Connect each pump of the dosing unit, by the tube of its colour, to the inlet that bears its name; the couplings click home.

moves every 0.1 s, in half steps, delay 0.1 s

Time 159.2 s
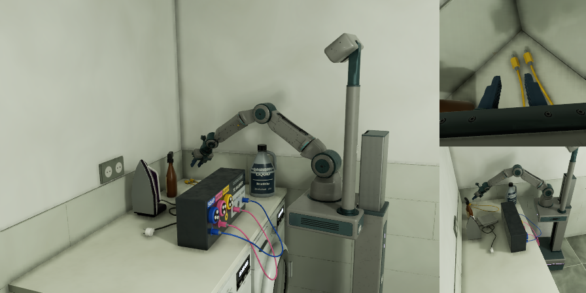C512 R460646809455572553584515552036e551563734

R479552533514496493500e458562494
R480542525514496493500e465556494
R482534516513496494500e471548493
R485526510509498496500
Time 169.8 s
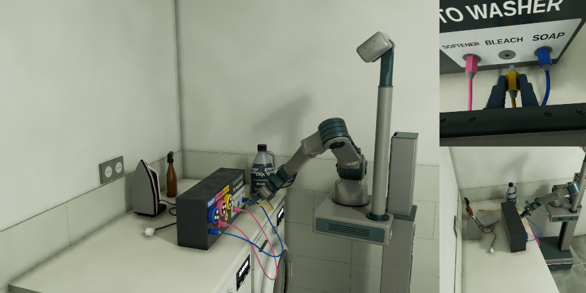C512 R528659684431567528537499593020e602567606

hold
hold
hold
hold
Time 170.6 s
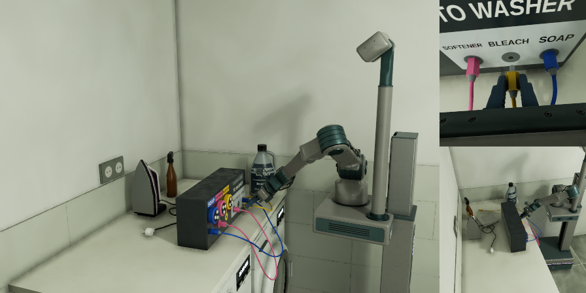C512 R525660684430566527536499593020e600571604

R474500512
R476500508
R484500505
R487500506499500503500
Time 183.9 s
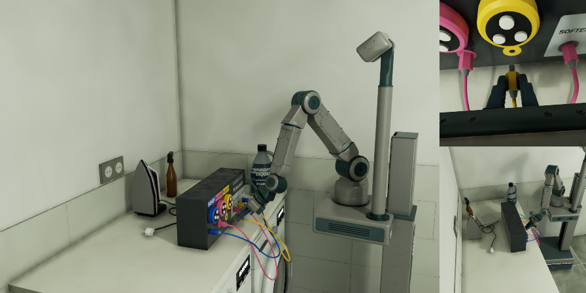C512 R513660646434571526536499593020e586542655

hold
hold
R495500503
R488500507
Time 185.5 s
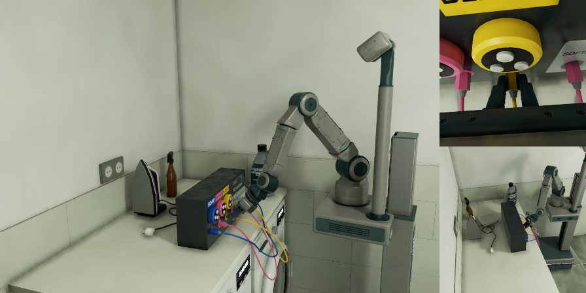C512 R506660649434571526536500593020e584543656

R470506512502500503500
R466506514
R465508512500500504500
hold
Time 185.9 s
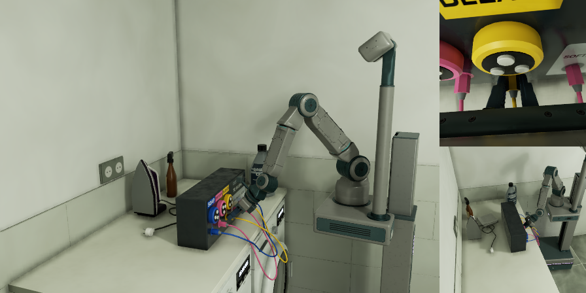C512 R504660650434570526536499593020e583544656

hold
R473508510
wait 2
R475506509
R484504505501500502500
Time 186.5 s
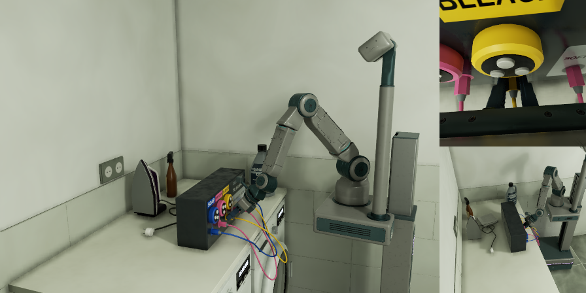C512 R504660650434570526536500593020e583544657

R494500501500500500500
R500500500
R503498501
R501498502500500500500
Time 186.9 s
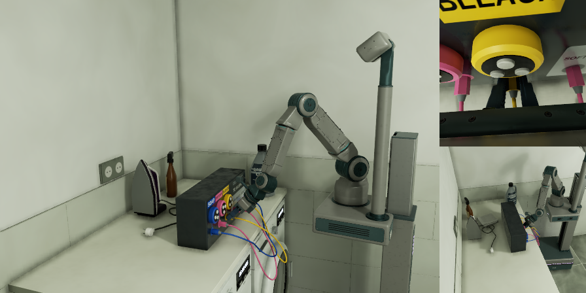C512 R504660650434571526536500593020e583544657

R503498501
hold
hold
R500498500500500500516
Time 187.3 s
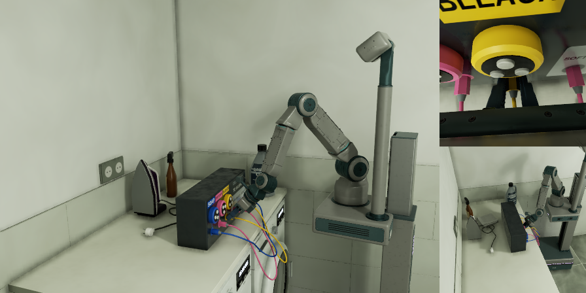C512 R504660650434571526536500593020e583544657

R500500500
hold
R500500500
R506494498
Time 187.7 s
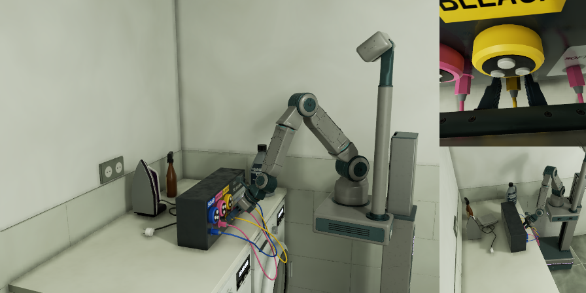C512 R504660650434571526536500593036e583544657

R514484496
R527470495
R540458492500500500534
R555444489
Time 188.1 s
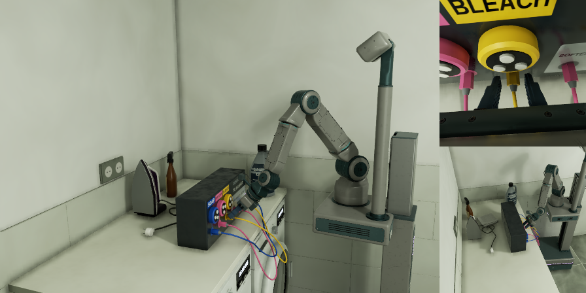C512 R508656649434571526536500593042e586541657

R565434490
R573428492
R575426495
R574424498
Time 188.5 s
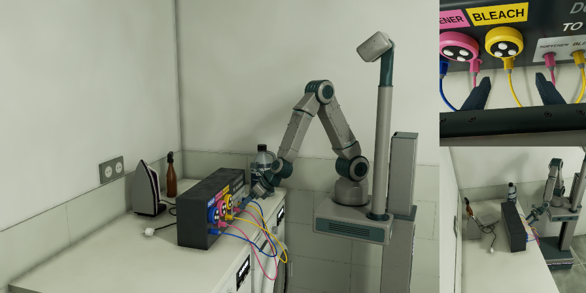C512 R519645647434571525536500593070e601532660

R574424498501500502500
R570432499
R561442499
R542458499
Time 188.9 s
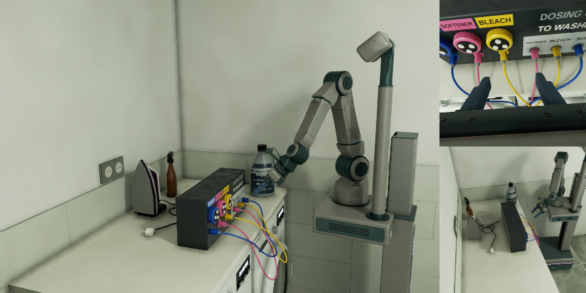C512 R534630646433570525536500593070e621523666

R526472500
R512488500
hold
R500500500
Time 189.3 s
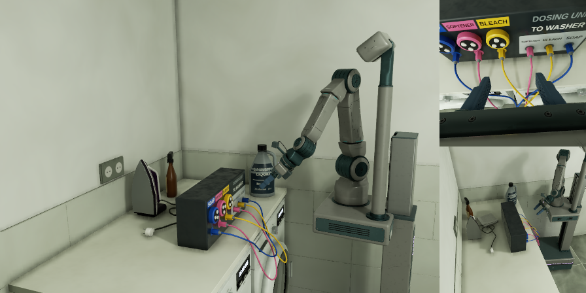C512 R541624646434570526536500593070e630521669

hold
hold
hold
hold
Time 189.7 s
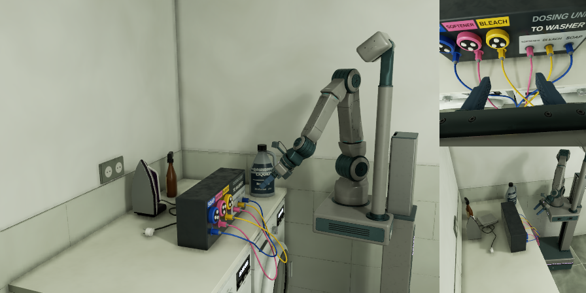C512 R541624646434571526536500593070e630521669

hold
hold
hold
hold
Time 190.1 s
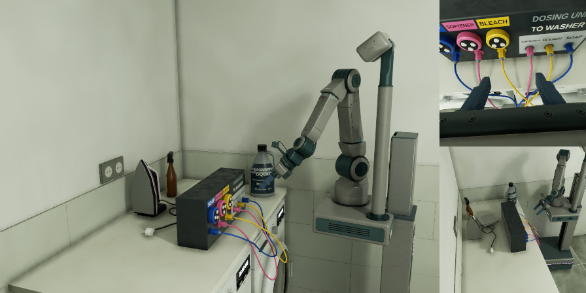C512 R541624646434571526536500593070e630521669

done
